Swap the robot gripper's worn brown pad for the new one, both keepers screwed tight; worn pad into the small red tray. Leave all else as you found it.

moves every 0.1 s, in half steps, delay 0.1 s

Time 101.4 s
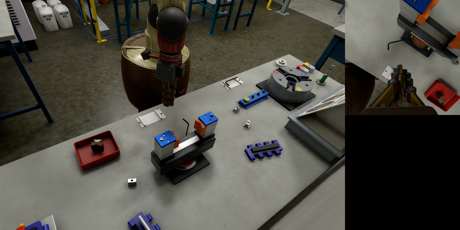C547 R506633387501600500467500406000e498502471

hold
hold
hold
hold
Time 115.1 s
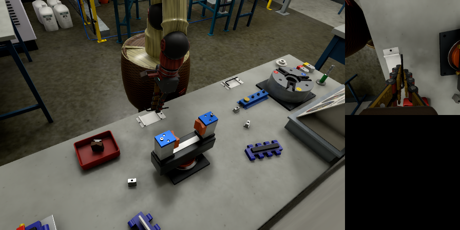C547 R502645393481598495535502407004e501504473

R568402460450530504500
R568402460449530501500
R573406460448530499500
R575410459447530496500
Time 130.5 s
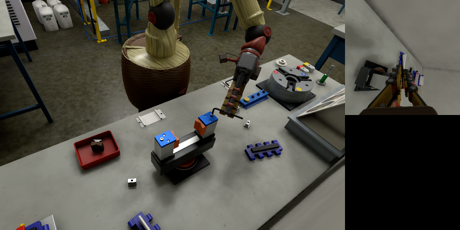C547 R554616363464550422478414455004e521517476

R497502501
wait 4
R496504498
hold
hold
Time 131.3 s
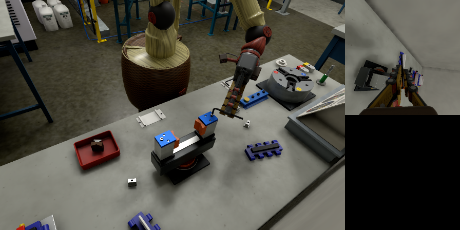C547 R554616363463550422479413455004e521517475

hold
R497506501
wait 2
R496504498
R496502500
R496500500
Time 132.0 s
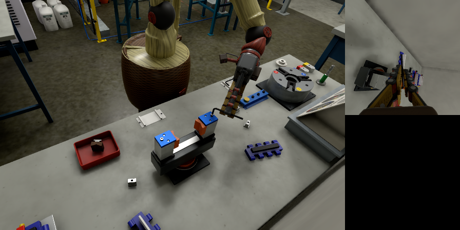C547 R554616363463550422479413455004e522517475

R497500501499498497510
R497500501501500498509
R497500501501500498500
hold
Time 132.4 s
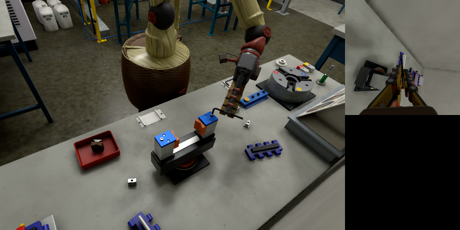C547 R554616363463550422478414455004e521517476

hold
hold
hold
hold
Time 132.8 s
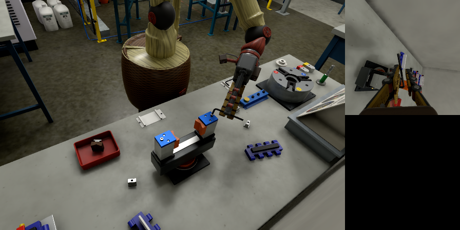C547 R554617363464551422478414454015e521517476

R497496501501500498540
R498494499506500496540
R500492500517500492540
R499490502530498487540
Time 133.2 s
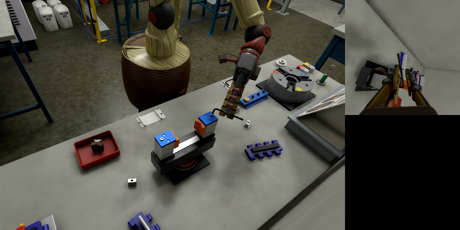C547 R554617363464552422477415453015e520516476

R498488504540498483540
R497486503549500478540
R498486499555500474536
R500484496558498473500
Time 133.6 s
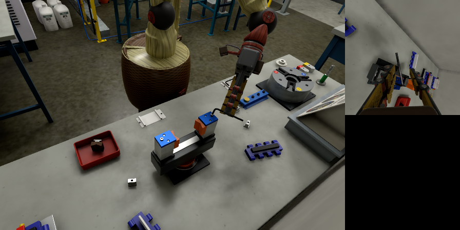C547 R554615364473577442467436430047e516508474

R498484495561498472500
R499482493561498472500
R499482497561498472500
R510486522549498478500
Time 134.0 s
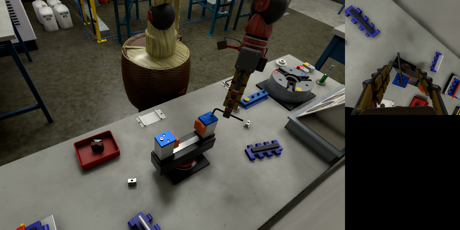C547 R554611362490597478460476411069e515507462

R518492552536500483500
R527506576
R528518578506500496500
R519532555
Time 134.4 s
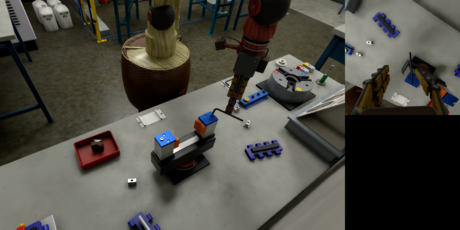C547 R557611369500600499459499409069e514507461

R506536520
R498524499
R496510498
hold
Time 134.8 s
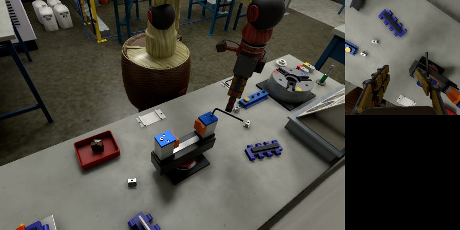C547 R560618376500600499459500409069e515508463

R498496505
hold
hold
hold
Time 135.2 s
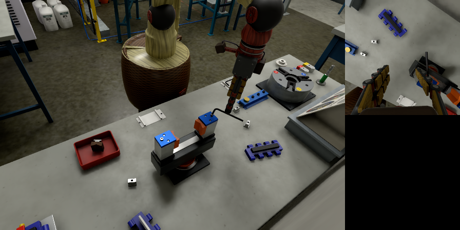C547 R560618376501600500459500409069e515508463

R501498503
hold
hold
hold
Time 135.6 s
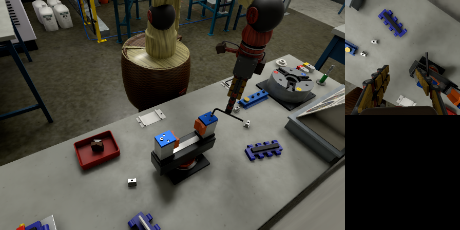C547 R560618376500600500459500409069e515508462

R499496488
R495496472
R480498452
R463498442
R434496451500498500500
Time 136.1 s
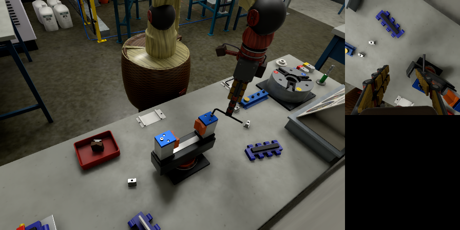C547 R559618371500600500459500409069e516509458

R414496472
R406494510498498499500
R414496545497498501500
R442496577497496501500
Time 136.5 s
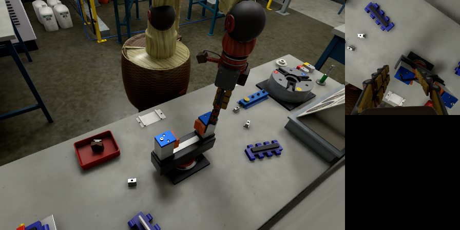C547 R541618365501600500461501408069e509507460

R474496593499496502500
R517496593501494503500
R550498579501494503500
R576500549502494501500
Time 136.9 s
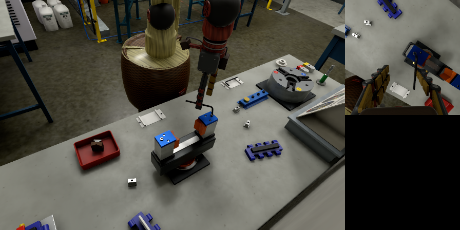C547 R538618383501600499464499407069e506503473

R589498516502494501500
R588498476503494499500
R571498444501494498500
R536498420501492498500
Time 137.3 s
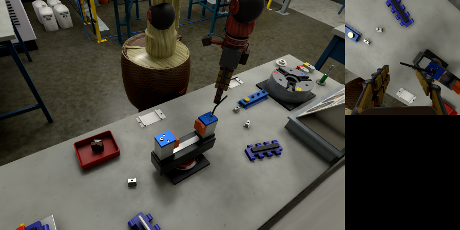C547 R555618383500600500468500405069e513506467

R499496410501492498500
R457496420499492497500
R427496439498492499500
R408496476498490499500
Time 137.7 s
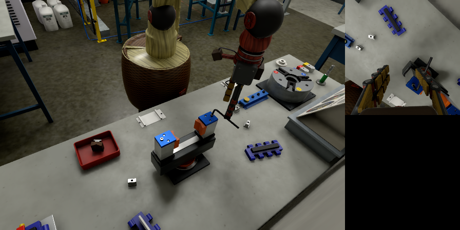C547 R555618368500600501472501404069e515509457

R404498514498490499500
R417496553497490501500
R441494579497490501500
R480496594499490502500
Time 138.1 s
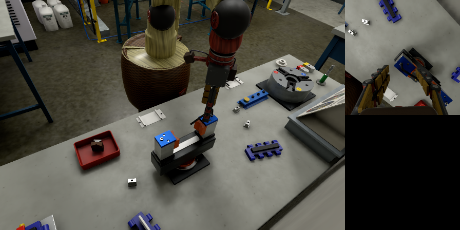C547 R537618368501600500479500402069e508507461

R517498593499490502500
R554498575501490503500
R577498548502490501500
R586498508502490501500
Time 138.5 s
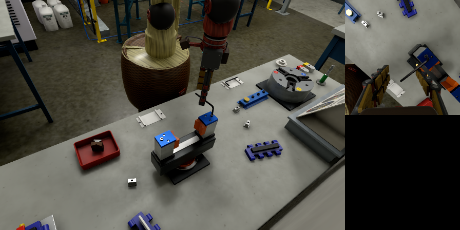C547 R540618387500600499487499401069e506503475

R583498471503488499500
R561498437503488499500
R531498415501488498500
R490496410499488497500
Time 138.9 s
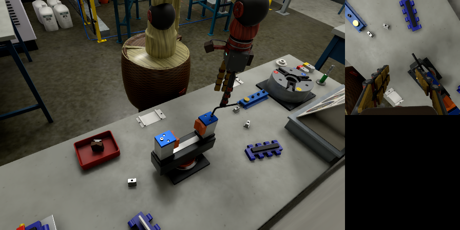C547 R555618379499600500495500400069e514507463

R453496420499488497500
R419496446498488499500
R403496476498488499500
R404496519498488499500
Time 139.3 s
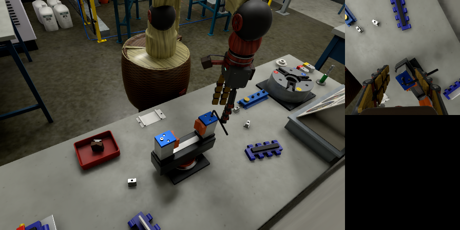C547 R547618365500600501503501400069e512509456

R419496554497490501500
R450496583497490501500
R482496595499488502500
R521496590501488503500
